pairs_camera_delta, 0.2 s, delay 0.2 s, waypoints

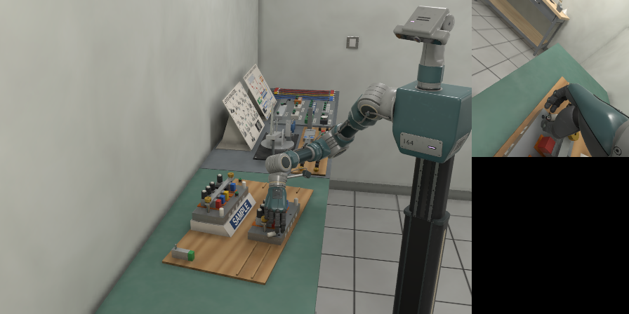R 153 244 1751, -1 93 36, -10 36 -93, 23, tips 15 28 125, 24 65 125, 6 66 126, -10 40 66, -22 40 59. Base. Camera 959, -1 -93 -38

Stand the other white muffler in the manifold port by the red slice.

position x=-2 y=-13 z=-6 rotation rx=+1.1 ry=+0.3 rz=-0.9 grip=-11 thumb thumb_x=+0 thumb_y=+6 thumb_z=-1 index index_x=+0 index_y=-4 index_z=+0 middle middle_x=+0 middle_y=-6 middle_z=-1 ring ring_x=+0 ring_y=+0 ring_z=+0 little little_x=+1 little_y=-1 little_z=+1 | base forward=+0 left=+0 turn_left=+0.0
